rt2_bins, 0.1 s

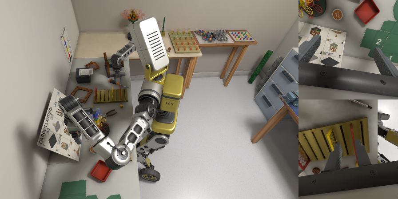R 351 -187 935, 1 -1 -100, -94 -35 0, 28. L 335 396 1140, 0 0 -100, -33 94 0, 110. Base. Camera -47 785 1925, 9 -65 -76, -98 -20 5

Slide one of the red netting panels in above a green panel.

0 124 132 121 128 128 127 190 128 128 128 128 128 128 0 128 128 128
